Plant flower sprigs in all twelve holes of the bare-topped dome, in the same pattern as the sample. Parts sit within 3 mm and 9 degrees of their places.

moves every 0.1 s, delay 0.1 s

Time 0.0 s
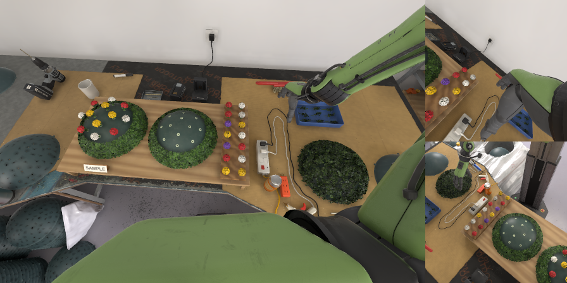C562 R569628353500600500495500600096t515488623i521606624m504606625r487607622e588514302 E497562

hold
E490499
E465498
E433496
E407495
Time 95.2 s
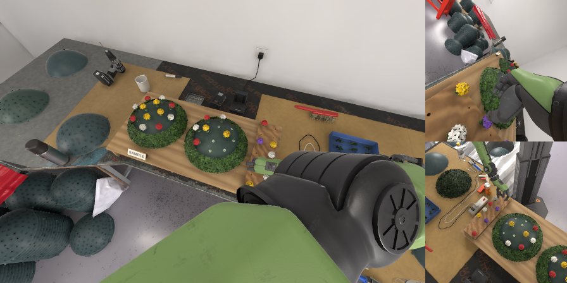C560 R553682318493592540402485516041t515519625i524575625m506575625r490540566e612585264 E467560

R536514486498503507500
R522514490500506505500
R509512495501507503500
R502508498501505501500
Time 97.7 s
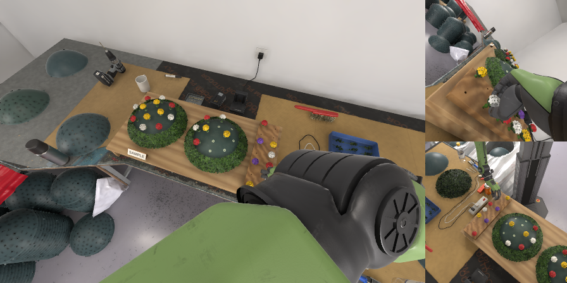C560 R566694313491591539409476533024t515528624i524567625m507567626r490540564e607594253 E467560

R472478509503491498500
R460480511505495496500
R453483512508499496500
R450485512510502496500
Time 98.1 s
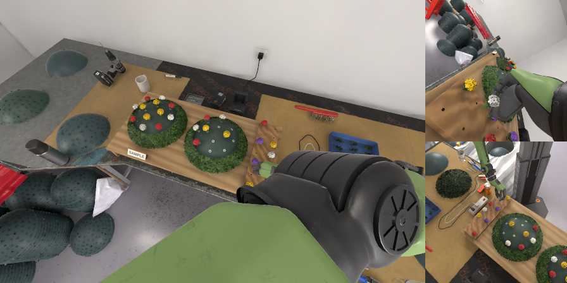C560 R553685317490590543404479521024t515528624i524567625m506566626r490540564e610589258 E467560

R449487511512504497500
R449489512513505499500
R449491513514506499500
R448492514513506499500
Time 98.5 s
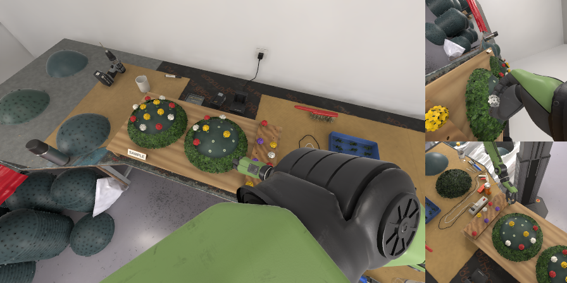C560 R534680322496582557405479523024t515528624i524567625m507566626r490540564e601602249 E467560

R447493514511506498500
R449495515509505497500
R452497516508503497500
R458499516506501496500
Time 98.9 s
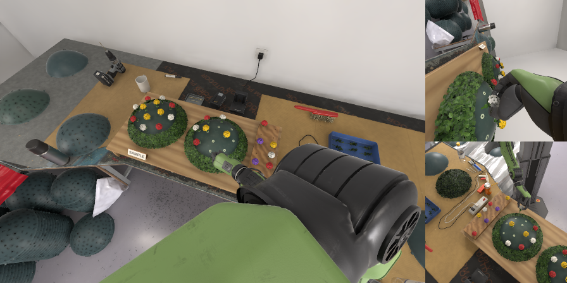C560 R510677330505570571407478528024t515528624i524567625m507566626r490540564e577621237 E467560

R467502515505500496500
R476505513504499497500
R487507509
R497508506501500499500
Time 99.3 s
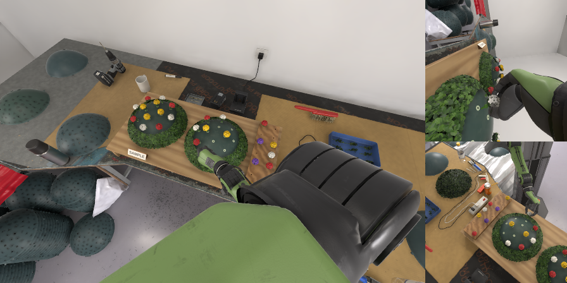C560 R496678336509565576406481527024t515528624i524567625m507566626r490540564e557630237 E467560

R501506503
hold
hold
hold
R501500501500501504500
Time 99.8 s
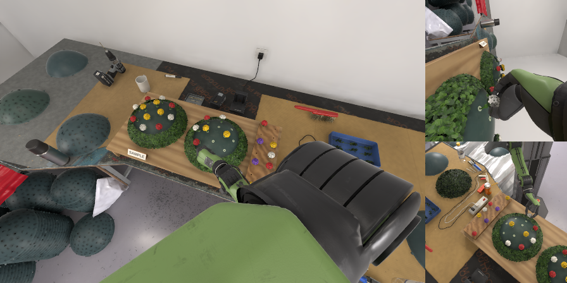C560 R496680338509564576405481527024t515528624i524567625m506566626r490540564e555631239 E467560

R502501502499502507500
R502502502499502506500
hold
R500502502
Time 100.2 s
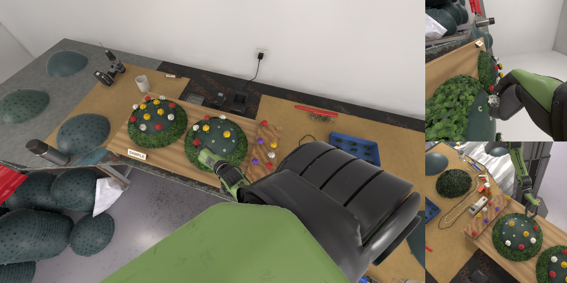C560 R497680338506565576407476529024t515528624i524567625m506566626r490540564e557630240 E467560

R499502502
R500503502
R500503502
hold
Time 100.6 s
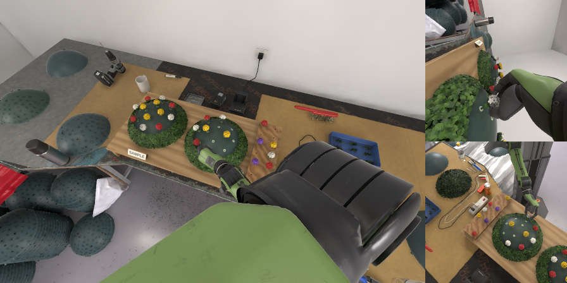C560 R497682339506565576408475529024t515528624i524567625m507566626r490540564e556631240 E467560

hold
hold
R501503501
R502506503
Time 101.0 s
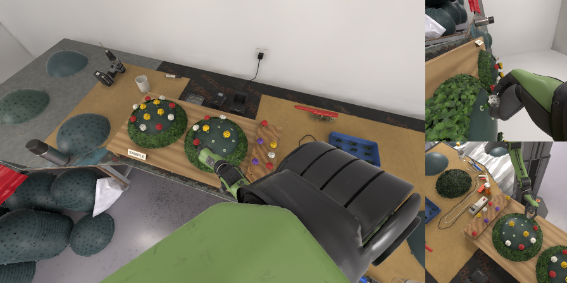C560 R497682339506565576408475529024t515528624i524567625m507566626r490540564e556631241 E467560

R502507504
R501506504
Rt500501500
Rt500499500i500501500m500501500
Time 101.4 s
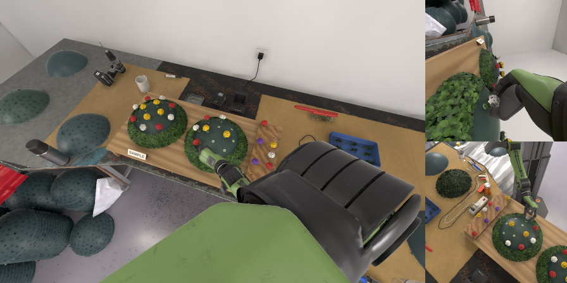C560 R497684340506565576408475529024t515528624i524567625m506566626r490540564e556631243 E467560

Rt500497500i500503500m500503500
Rt500496500i500504500m500504500
Rt500494500i500506500m500506500
Rt500493500i500505500m500507500r500500501
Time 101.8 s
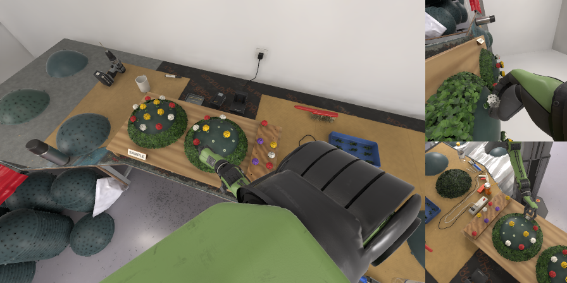C560 R497685341506565576408475529027t515526624i524569625m507568626r490540564e556631243 E467560

hold
Rr500500502
R499498499
R498492496
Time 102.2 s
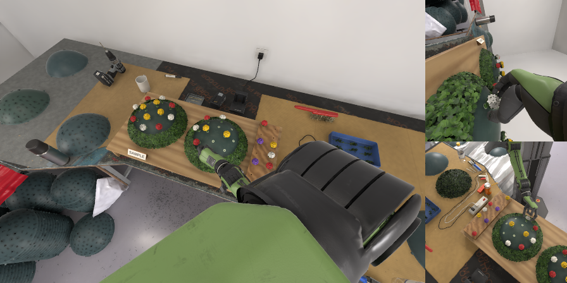C560 R497685341506565576408475529041t515519624i524575625m507576626r490540565e556631243 E467560

R501487490499500500500
R510485482496501501500m500499500
R521486476493501502500
R533491471492500503500
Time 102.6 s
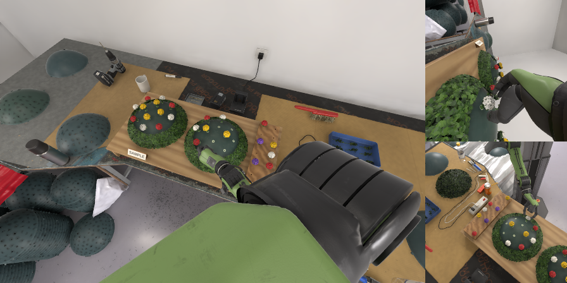C560 R499680337506567574408475530041t515519624i524575625m507576626r490540566e559629239 E467560

R541497470491499503500
R544501470491498502500
R543503472490497502500
R543505472488496501500
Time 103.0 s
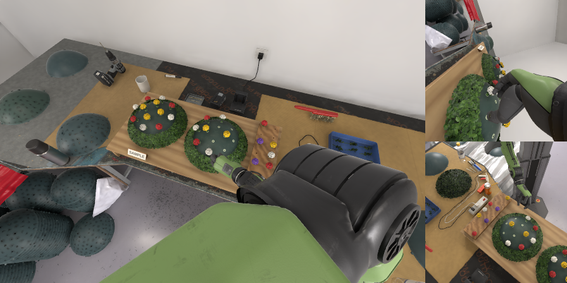C560 R514678324503576565409475533041t515518624i524575625m507575626r490540566e579619235 E467560

R543507473487496501500
R542510474487496500500
R540513476488497500500
R534514479490499501500
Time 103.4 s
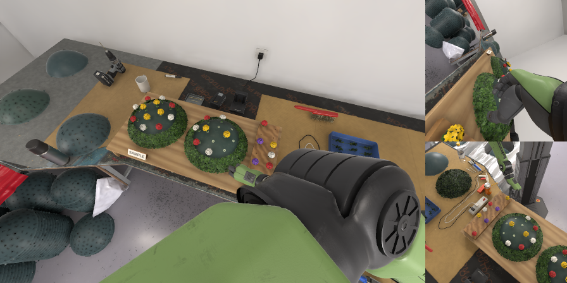C560 R533682312498587550407480531041t515518624i524575625m507575626r490540566e600602240 E467560

R526515484493502501500
R514515491496504500500
R506512496499504500500
R501507499500503500500
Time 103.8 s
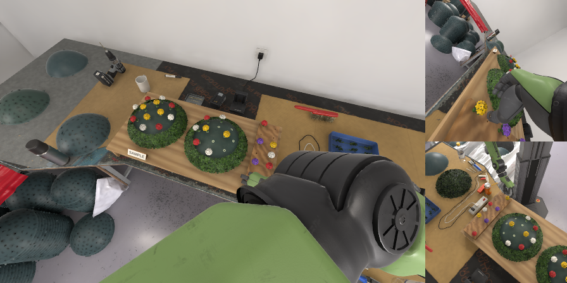C560 R544688304498592540408482535041t515518624i524575625m507575626r490540566e604596242 E467560

hold
hold
hold
R499505500500502500500
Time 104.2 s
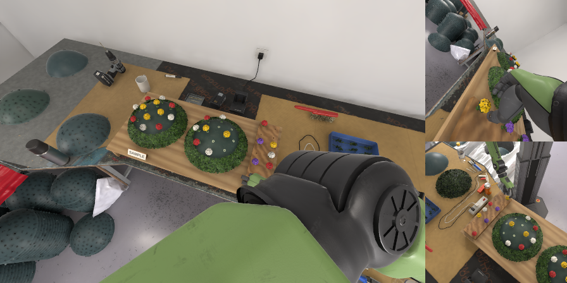C560 R544690304498592540409482537041t515518624i524575625m507575626r490540566e603597240 E467560

R499510499500504500500
R499514499500505500500
R499515499500505500500t500504500i500496500m500495500
R499513500500504500500t500512500i500488500m500487500
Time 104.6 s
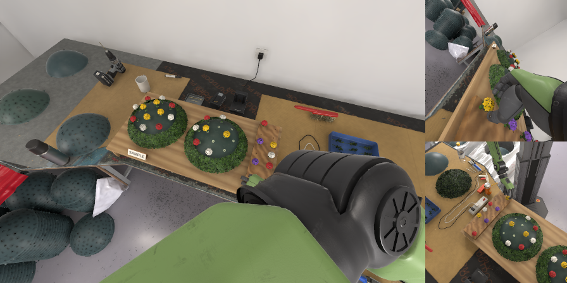C560 R544693304500592540411482542041t515518624i524575625m507575626r490540566e600601238 E467560

R500509500500503500500t500512500i500488500
R500504501t500510500i500495500m500494499
R500502500t501500500i500499500m500498499
Rt501500499r500500499
